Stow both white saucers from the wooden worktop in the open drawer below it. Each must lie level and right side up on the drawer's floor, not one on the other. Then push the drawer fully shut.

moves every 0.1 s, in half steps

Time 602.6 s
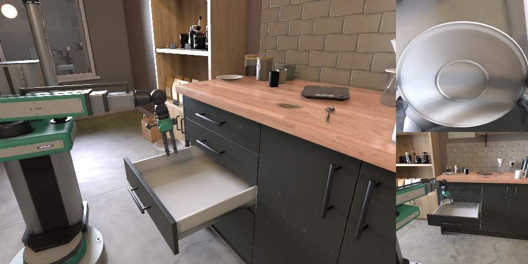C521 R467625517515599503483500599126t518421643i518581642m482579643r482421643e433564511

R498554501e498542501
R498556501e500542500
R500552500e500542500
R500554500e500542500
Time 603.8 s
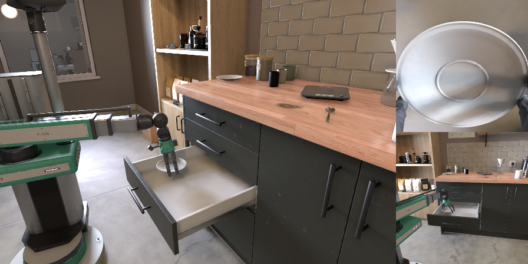C521 R467651517516599503483500599126t519421643i518581642m482579643r482421643e433590510

Re500504500
hold
hold
R500502500
R500512500e498514501
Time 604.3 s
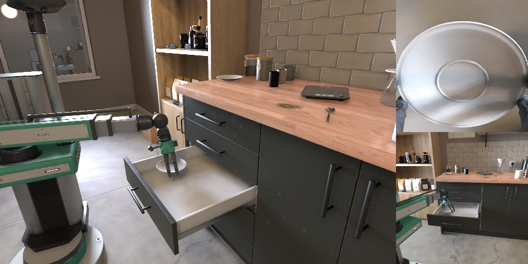C521 R467652517516599503483500599126t519421643i518581642m482579643r482421643e433591510

R500528500e498530501
R500544500e500540500
R500552500e500544500
R500552500e500544500
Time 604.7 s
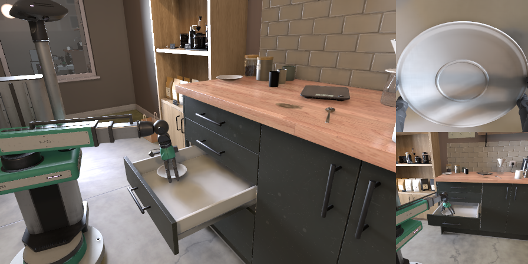C521 R467661517515599503483500599126t519421643i518581642m482579643r482421643e433598511

R500548500e498544501
R500536500e496538500
Re497518499
hold
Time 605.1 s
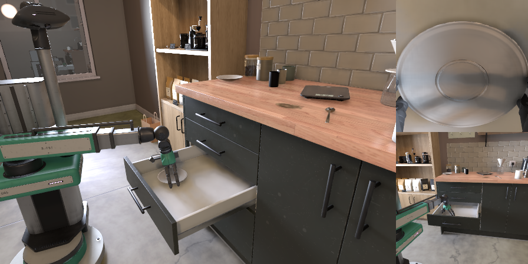C521 R467667517516599503483500599126t519421643i518581642m482579643r482421643e433606510

Rt499516505i501475508m501479506
hold
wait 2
R500502500
R500504500
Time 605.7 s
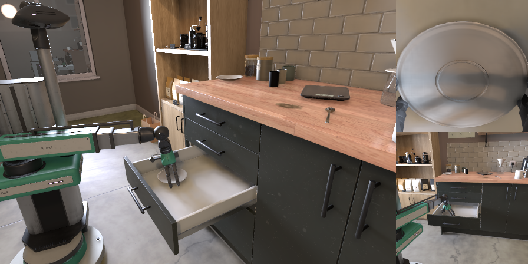C521 R467667517516599503483500599126t518421643i518581642m482579643r482421643e433606510

R500506500
R498506501
R498506501
R500498500
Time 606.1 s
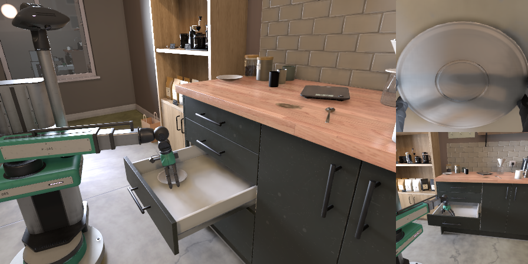C521 R467668517516599502483501599126t518421643i518581642m482579643r482421643e433607511

hold
hold
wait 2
R500502500t499514505i501477508m501482506r501523507
Rt500506502i500490504m500492503r500510504
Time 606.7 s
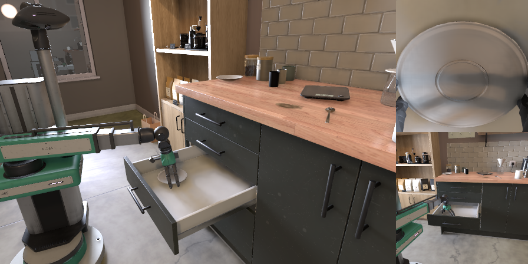C521 R467667517516599503483500599126t518421643i518581642m482579643r482421643e433607511

Rt500499500i500501500m500501500r500499500
Rt500498499i500501499m500502499r500498499
Rt500497498i500502498m500502498r500498498
Rt500497497i500503497m500503497r500497497
Rt500489492i500511493m500511493r500489492
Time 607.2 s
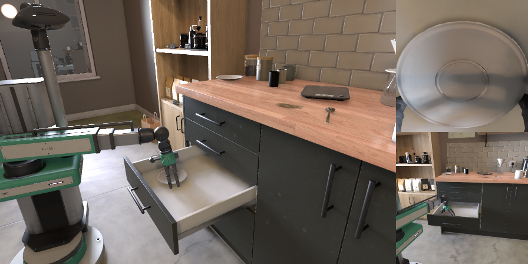C521 R467667517516599503483500599126t518417640i518584640m482582641r482418641e433607511

Rt500488492i500512493m500512493r500488492
Ri500508495m500510494r500490494
hold
Rm500503498
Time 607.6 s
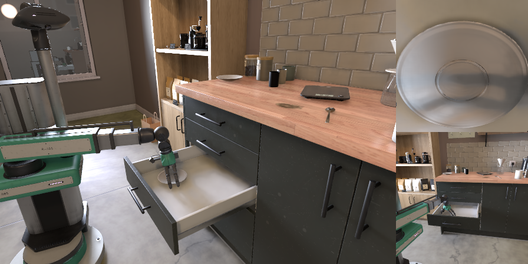C521 R467667517516599503483500599126t518405632i518594633m482594634r482405633e433607511

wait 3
R500498500
R500492500
R500486500e500486500
R500478500e500480500
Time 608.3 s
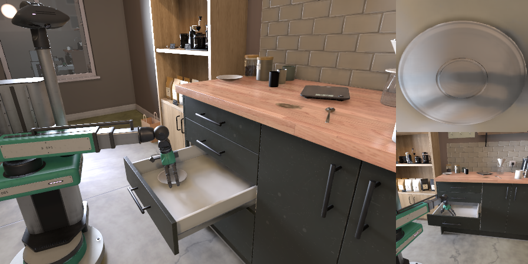C521 R467666517516599503483500599126t518405632i518594633m482595633r482405633e433605511

R500472500e500472500
R500466500e500466500
R500462500e500462500
R500456500e498460501
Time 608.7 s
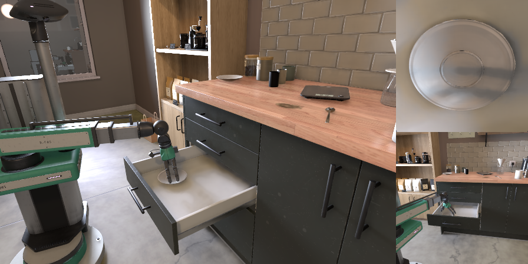C521 R467660517516599503483500599126t518405632i518594633m482595633r482405633e433598510

R500450500e497458499
R500444500e496456500
R500444500e496458500
R500446500e498458501
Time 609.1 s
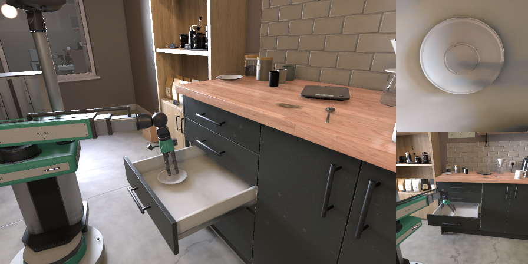C521 R467649517516599503483500599126t518405632i518594633m482595633r482405633e432588510

R500444500e498458501
R500444500e498458501
R500444500e498458501
R500444500e500458500
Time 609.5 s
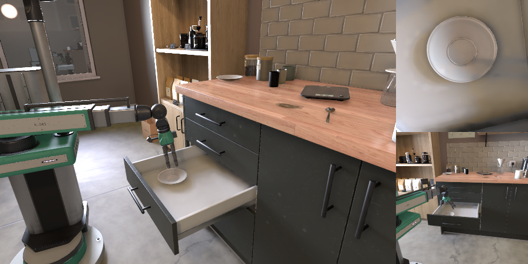C521 R467639517516599503483500599126t518405632i518594633m482595633r482405633e432578510

R500444500e500458500
R500444500e500458500
R500444500e498458501
R500444500e498458501
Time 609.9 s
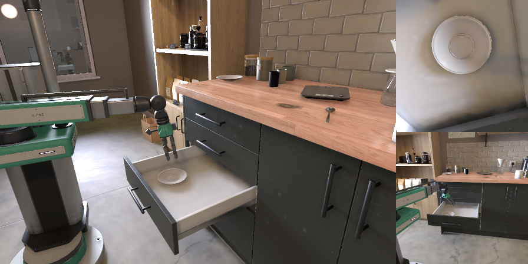C521 R467629517516599503483500599126t518405632i518594633m482595633r482405633e432568510

R500444500e498458501
R500442500e498458501
R500446500e500458500
R500444500e500458500
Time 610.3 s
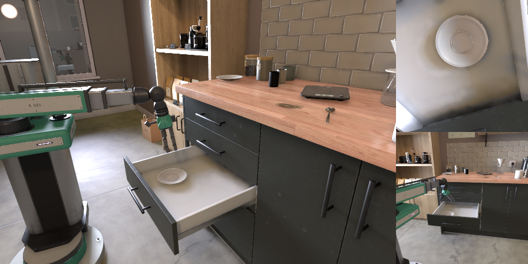C521 R467619517516599503483500599126t518405632i518594633m482595633r482405633e432558510

R500444500e498458501
R500444500e498458501
R500444500e498458501
R500442500e498458501
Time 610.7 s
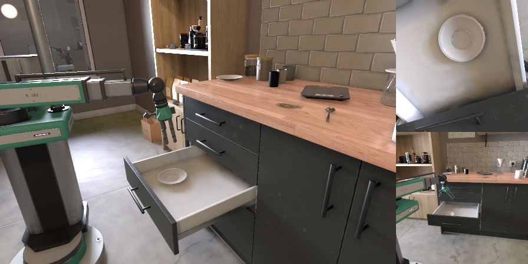C521 R467610517516599503483500599126t518405632i518594633m482595633r482405633e432548510

R500444500e498458501
R500444500e500458500
R500444500e500458500
R500446500e500458500
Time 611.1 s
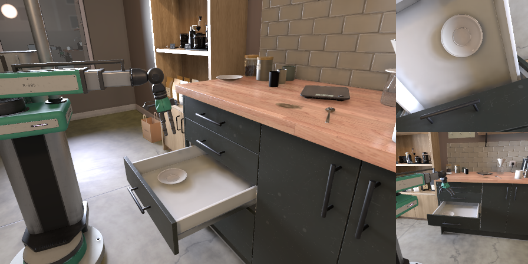C521 R467599517516599503483500599126t518405632i518594633m482595633r482405633e432538510

R500444500e500458500
R500444500e498458501
R500444500e498458501
R500444500e498458501
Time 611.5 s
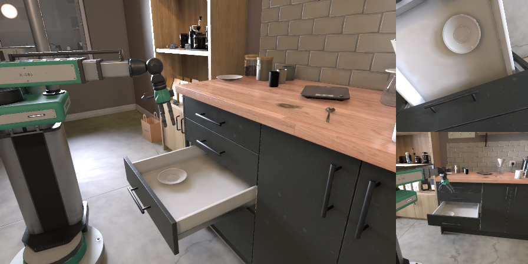C521 R467590517516599503483500599126t518405632i518594633m482595633r482405633e432528510

R500444500e498458501
R500444500e500458500
R500446500e500458500
R500446500e500458500
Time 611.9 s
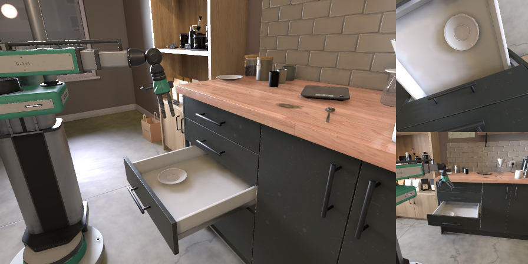C521 R467580517516599503483500599126t518405632i518594633m482595633r482405633e432518510

R500450500e500458500
R500456500e503458501
R500466500e503466501
R500476500e500476500
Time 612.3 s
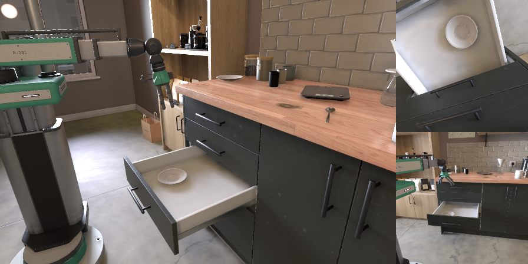C521 R467570517516599503483500599126t518405632i518594633m482595633r482405633e433509511

R500486500e500486500
R500492500e500492500
hold
hold
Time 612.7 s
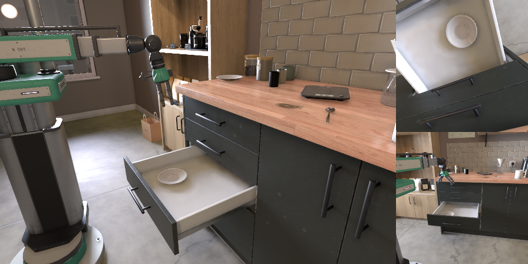C521 R467567517516599503483500599126t518405632i518594633m482595633r482405633e433507511

hold
R500492500e500492500
R500476500e500476500
R500462500e500462500
R500458500e500460500
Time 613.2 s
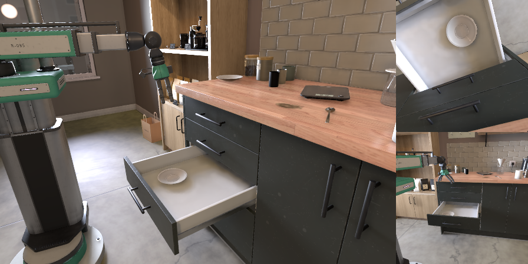C521 R467563517516599503483500599126t518405632i518594633m482595633r482405633e433502510

R500468500e500468500
R500484500e500484500
hold
hold
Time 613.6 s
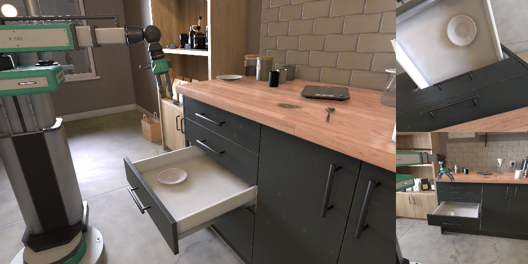C521 R467558517516599503483500599126t518405632i518594633m482595633r482405633e433498510

R504500505501498497500
R508498510501496493500
R516494517502494488500
R527492528504490483500
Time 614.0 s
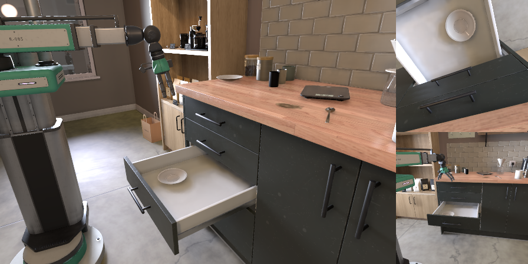C521 R469558518519598504481500598126t518405632i518594633m482595633r482405633e432498512

R540490539505486481500
R553486549506482478500
R564482560508478477500
R567482567509476479500
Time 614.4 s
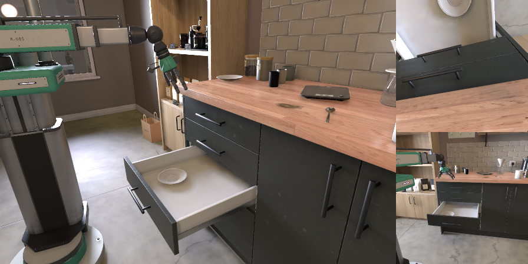C521 R481555530534593512467500594126t518405632i518594633m482595633r482405633e435498517

R573484569507476482500
R573486571506476484500
R573488571506476489500
R573490571507476491500
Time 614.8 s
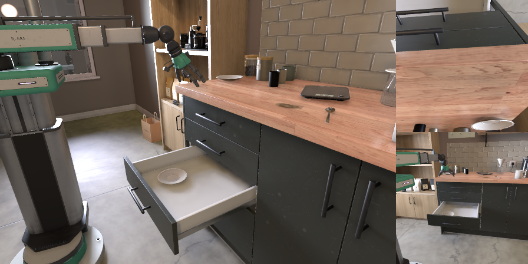C521 R497552546541588524450500587126t518405632i518594633m482595633r482405633e448497525

R575492570506476493500
R576494572504476494500
R575496575504476494500
R575496575503476497500
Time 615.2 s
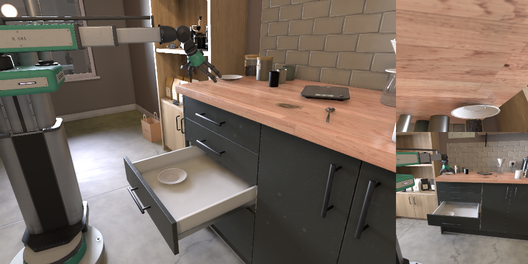C521 R514550562540585534435500576126t518405632i518594633m482595633r482405633e466498535

R574498573502478499500
R574500573500478500500
R572502574500480500500
R570502575498482501500
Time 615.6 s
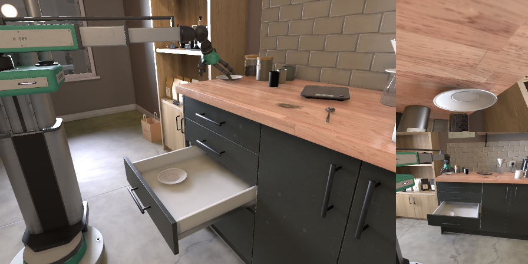C521 R530550579534585540423500564126t518405632i518594633m482595633r482405633e486498547

R559502564499486503500
R546502552499490503500
R531502537498496501500
R516502523498498501500
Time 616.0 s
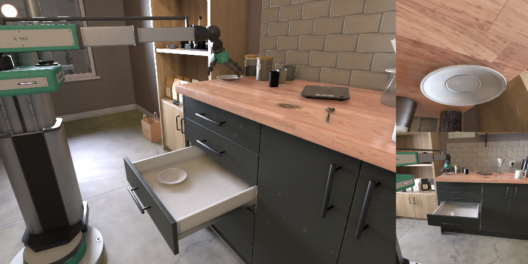C521 R541551591529586541418500558126t518405632i518594633m482595633r482405633e500498557

R506500510
hold
hold
hold
hold
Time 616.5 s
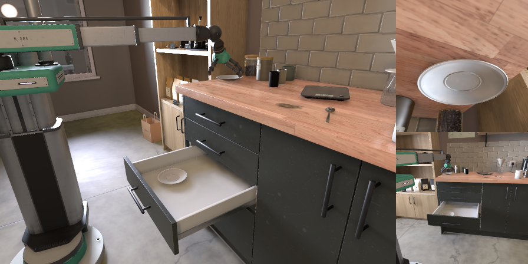C521 R542551592529587541418500557126t518405632i518594633m482595633r482405633e501498559

R503502503498500501500
R506504508496500502500
R511508515493500505500
R513512521492500506500
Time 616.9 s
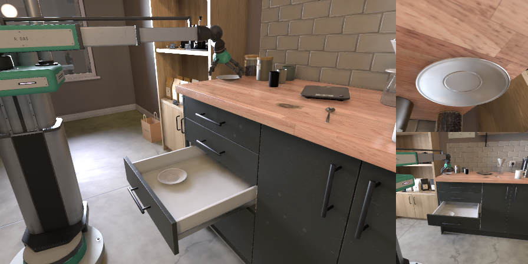C521 R543552594527588539418500557126t518405632i518594633m482595633r482405633e503498562

R517514525486500508500
R516516528483500511500
R518518527482500514500
R516518522480500515500
